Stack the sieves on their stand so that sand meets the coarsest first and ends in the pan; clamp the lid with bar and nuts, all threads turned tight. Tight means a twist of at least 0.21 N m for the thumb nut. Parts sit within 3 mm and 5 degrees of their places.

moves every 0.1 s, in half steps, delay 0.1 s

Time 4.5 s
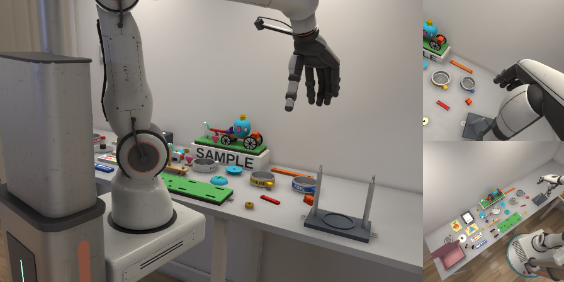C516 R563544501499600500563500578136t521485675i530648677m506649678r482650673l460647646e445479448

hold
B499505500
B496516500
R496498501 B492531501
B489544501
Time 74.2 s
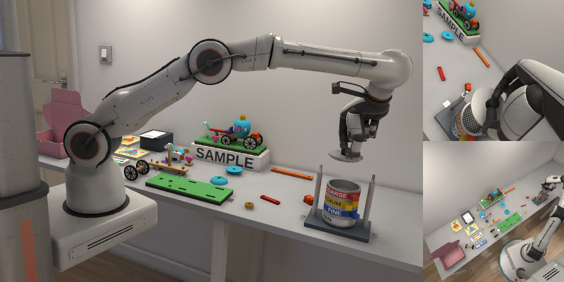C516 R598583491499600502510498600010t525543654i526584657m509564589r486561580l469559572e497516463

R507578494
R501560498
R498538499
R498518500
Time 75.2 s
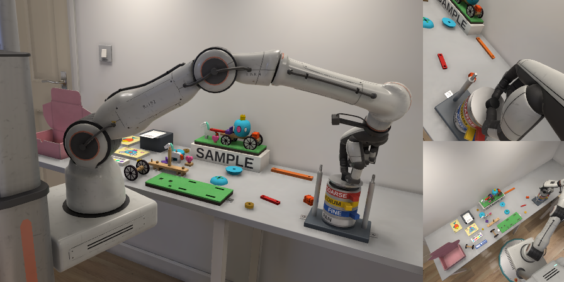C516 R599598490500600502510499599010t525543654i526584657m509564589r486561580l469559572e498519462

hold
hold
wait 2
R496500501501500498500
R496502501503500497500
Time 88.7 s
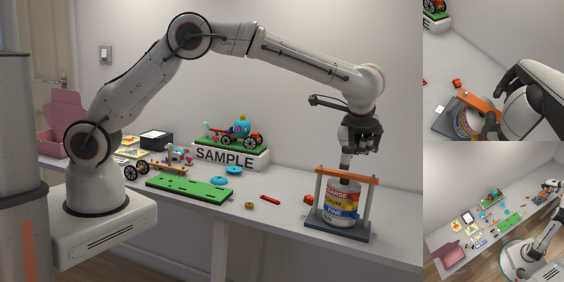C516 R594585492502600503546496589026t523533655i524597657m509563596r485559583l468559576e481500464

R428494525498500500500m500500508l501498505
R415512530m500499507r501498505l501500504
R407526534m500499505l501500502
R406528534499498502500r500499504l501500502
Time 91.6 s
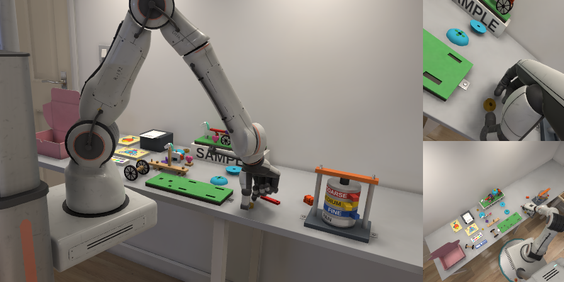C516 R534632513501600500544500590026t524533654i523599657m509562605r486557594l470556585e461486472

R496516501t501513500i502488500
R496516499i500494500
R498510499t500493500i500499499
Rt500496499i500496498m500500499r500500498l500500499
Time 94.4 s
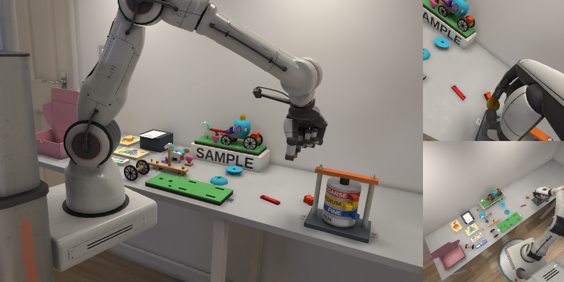C516 R566586501499600500544500590012t525541654i525585656m509564589r485561580l469559572e461486467

R596480463
R598482463500500498500
R596482463
R590482465
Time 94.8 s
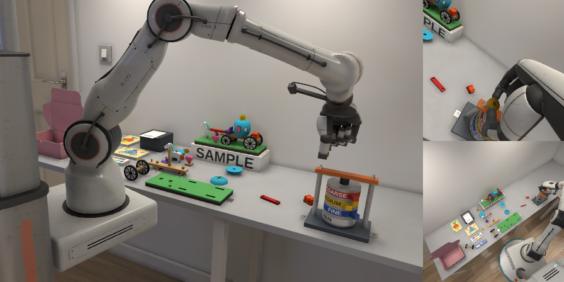C516 R587582493499600500543500590012t525541654i525585656m509564589r485561580l469559572e479498465

R586484466
R573486471
R562488476
R553490480
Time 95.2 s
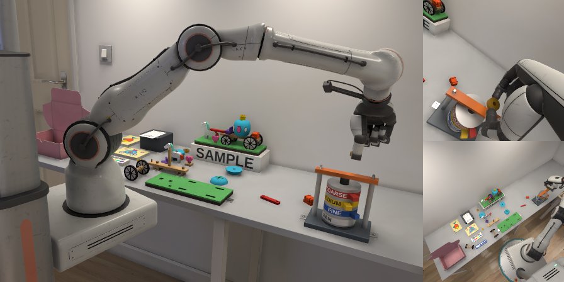C516 R605579486498600500543500590012t525541654i525585656m509564589r485561580l469559572e494513462

R549494481
R543514483
R538532486
R523538492
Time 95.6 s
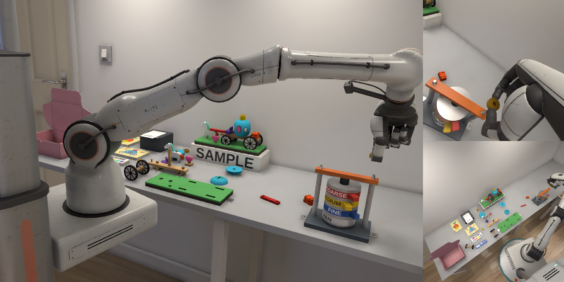C516 R615581482499600500544500590012t525541654i525585656m509564589r485561580l469559572e505532459

R507530496
R500512500
hold
hold
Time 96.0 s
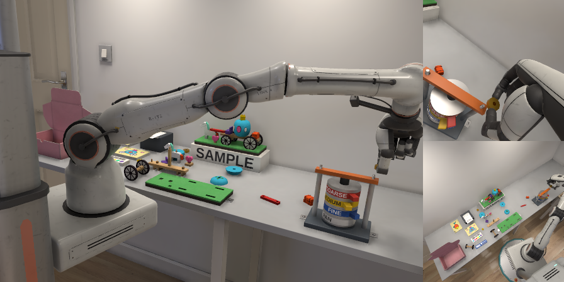C516 R618587481499600500544500590012t525541654i525585656m509564589r485561580l469559572e506534459

hold
hold
R496496499
hold
R496496499
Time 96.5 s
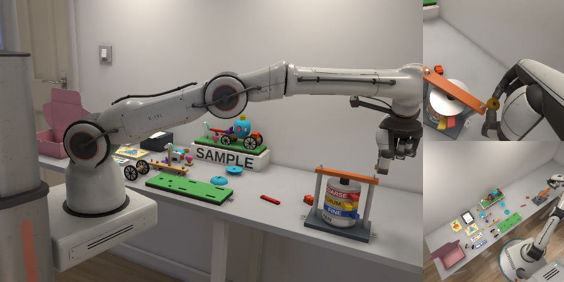C516 R618587481500600500544500590012t525541654i525585656m509564589r485561580l469559572e505533459

hold
hold
R494498500
R490500501
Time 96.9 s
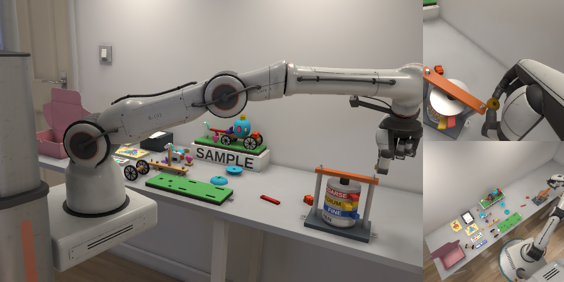C516 R617587481500600500544500590012t525541654i525585656m509564589r485561580l469559572e505532459

R488500501501500498500
R486500502
R484500500502500500500
R486504502502500500500
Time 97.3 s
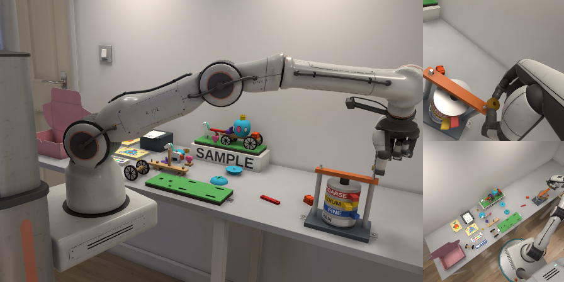C516 R615588482500600501544499590012t525541654i525585656m509564589r485561580l469559572e502525459

R492506500
R494506501
R496508499
R498508499
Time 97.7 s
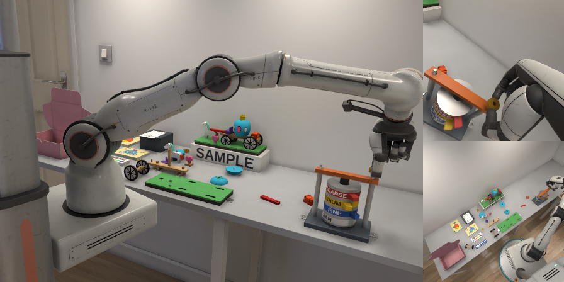C516 R614590482501600502544498590012t525541654i525585656m509564589r485561580l469559572e501523459

R498508499
R498510500
R496510501
R496504499
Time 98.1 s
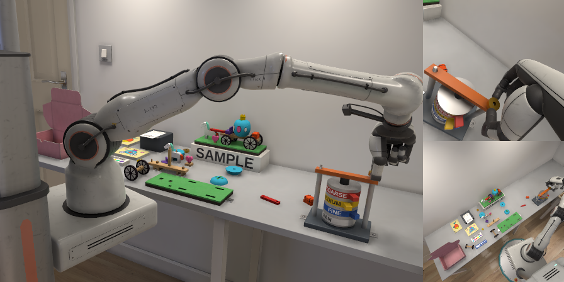C516 R614592482501600502544498590012t524542654i525585656m509564589r485561580l469559572e501524459

R498496499
hold
hold
hold
hold
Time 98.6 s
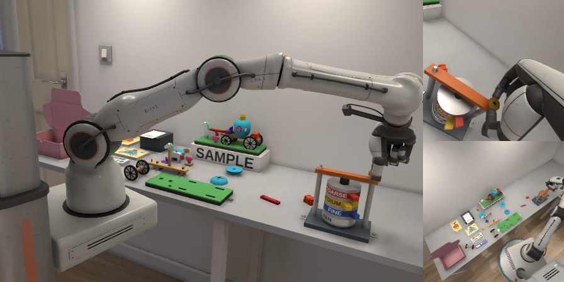C516 R614592482501600502544498590012t525542654i525586656m509564589r485561580l469559572e501524459

hold
R495498497503500497500t500504499i501495498
R492498494505500497500t500501500i500499500
R480498487t500499500i500501500
R475500482t500498500
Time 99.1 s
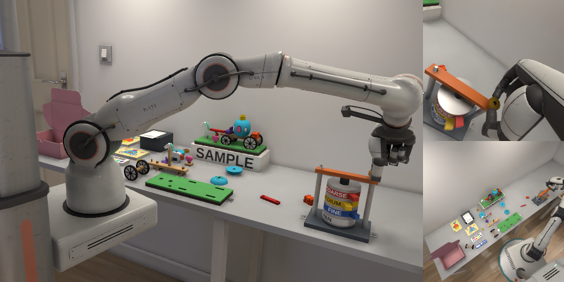C516 R613592481502600504544496590014t524542654i524590658m509564589r485561580l469559572e499521458

R492500477t500496500i500498498
R514500476t500496500i501496498
R525502469t500496500i501498497m500499504r500499502l500499502
R526500471t500499501i501497497m500498509r500498506l500499504
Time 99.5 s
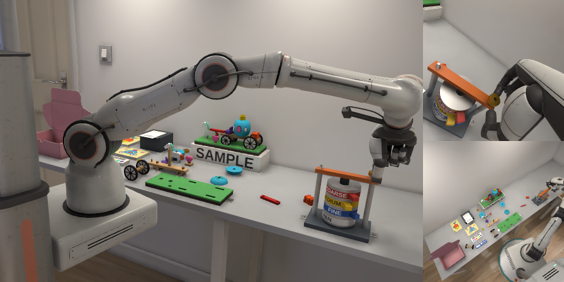C516 R615592478502600504543496590021t524538654i524596658m509564590r485561580l469559573e501525457

R527498508t500501501i501497497m500497511r500498505l500498504
R527496549i500498498m499499510r500498509l501498508
R509498551i500501500m499500507
R483498523r500499507l501500504
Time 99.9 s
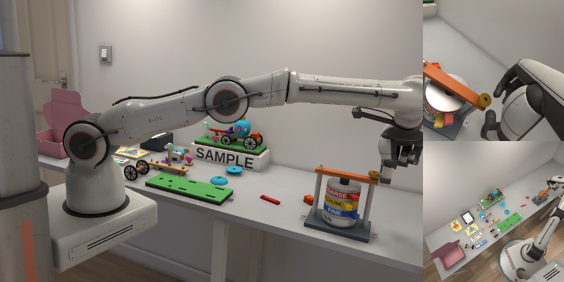C516 R620593483501600504544496590018t524538655i524593655m509561603r486558590l469556581e506536459

R468494506i500501501m500501503r500500503l501500502
R462496512r500500503l501500502
R462498522t503502499m500500501
R466496529t503505499l500499502
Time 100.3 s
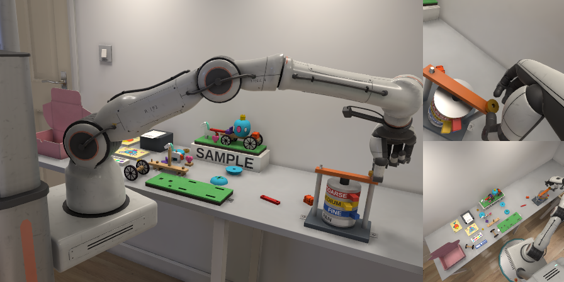C516 R614592484502600504544496590023t522534656i524595656m509562605r486557594l470556584e500521460

R467496508t503506498
R463496468t502506498
R477498448t500502499l501500500
R504498466t499499500
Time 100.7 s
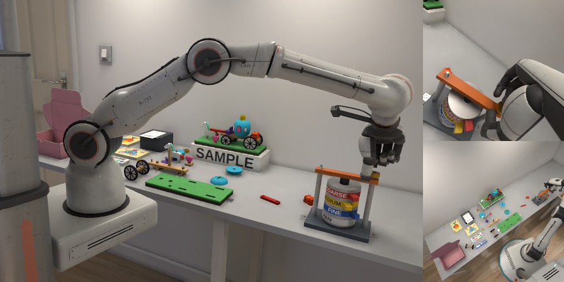C516 R608592481503600504544495590016t525541654i524595656m509562605r486557594l469555585e494514459

R528498487t499498501
R536498487
R535500477i499498500
R528500470i499496499
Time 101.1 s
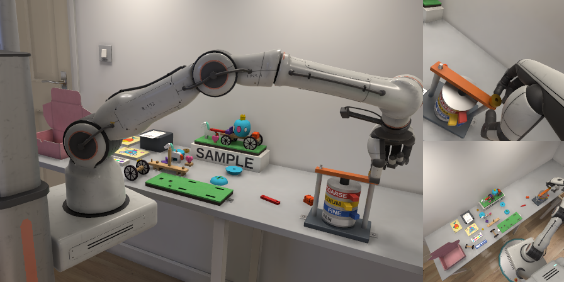C516 R615592478502600504543496590020t524539655i524598657m509562605r486557594l470556585e501524457

R524498490i500495499
R528496530i500495499
R522498554i500498500
R497500538i500501500
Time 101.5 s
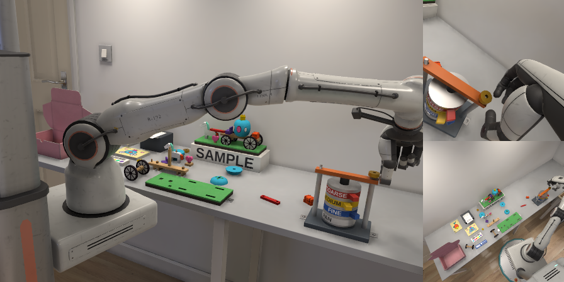C516 R620592482501600504544496590018t524538655i524594656m509561605r486557594l470556585e507536458

R474496513i500501500
R463494507
R461496516
R464496528t503503499
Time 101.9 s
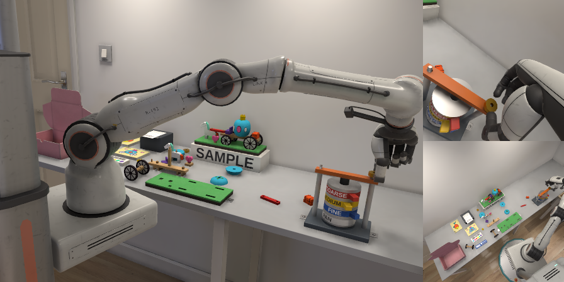C516 R615592484502600504544496590022t522535655i524595657m509561605r486557594l470556585e500523460

R467496525t503505499
R466498488t503507499
R467498451t501505499
R490498453t500501500
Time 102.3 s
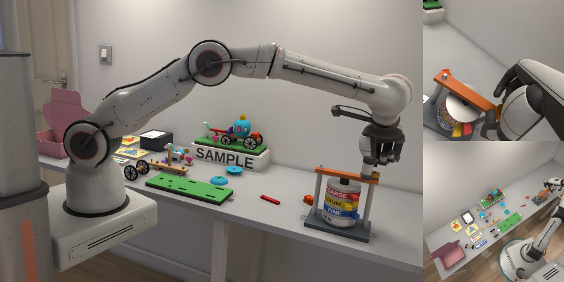C516 R608592482503600504544496590016t526541654i524595657m509562605r486557594l470556585e494514459

R517498479t499498500
R533500492
R536498480
R532498471i499497499
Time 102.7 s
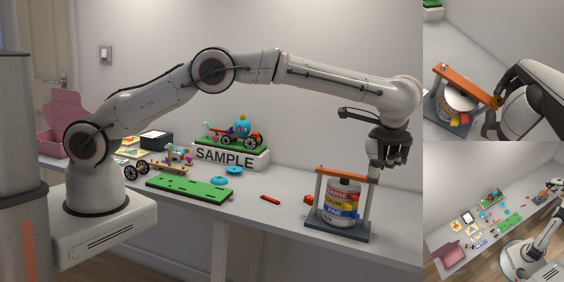C516 R613592479502600504543496590020t525539654i524598658m509562605r486557594l470556585e500522457

R527498475i500495498
R528498512i500494498
R529498550
R508500549i500499500
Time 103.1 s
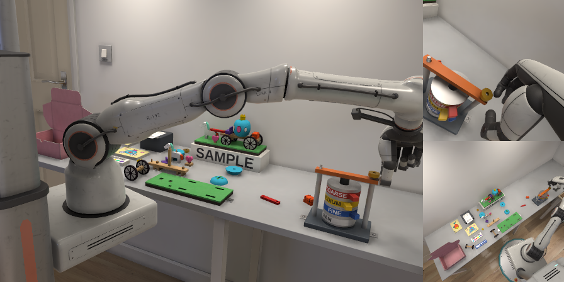C516 R620592481502600504544496590018t525539654i524593656m509561605r486557594l470556585e507536458

R481498521i500501500
R467492506
R460496514
R460498522t503503500
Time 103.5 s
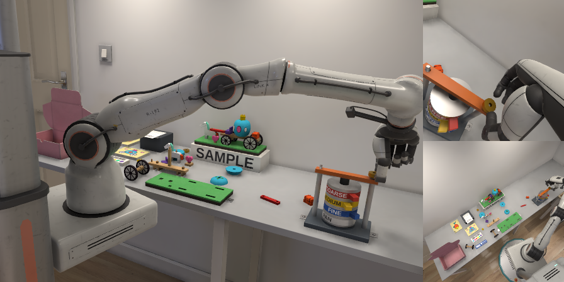C516 R615592483502600504544496590022t522535655i524594656m509561605r486557594l470556585e501524459

R466496529
R468496504t503506499
R463498462t502506498
R478498448t500502499
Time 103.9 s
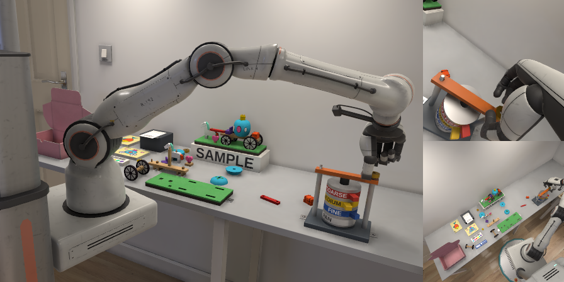C516 R608592483502600504544496590017t525540655i524594656m509562605r486557594l470556585e495514460

R507498471t499499500
R528500489
R537498484
R535498475i499498500
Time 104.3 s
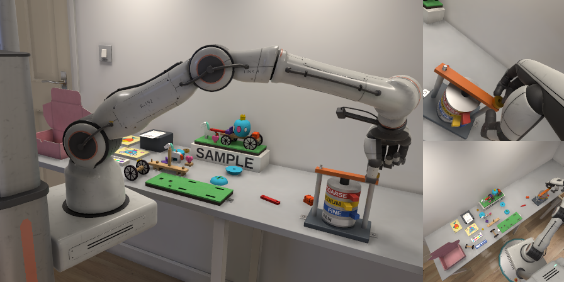C516 R613592479502600504543496590019t525539655i524598657m509562605r486557594l470556585e499521458

R528500470i500496500
R526498496i500495500
R528498536i500495499
R518498553i500499500
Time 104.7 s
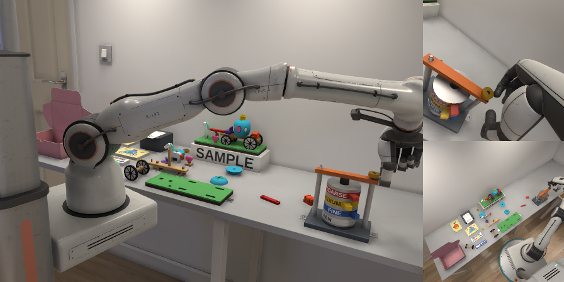C516 R619592479502600504544495590018t524539655i524594657m509561605r486557594l470556585e506534457

R492498533
R472494511i500501500
R461494510
R461496518
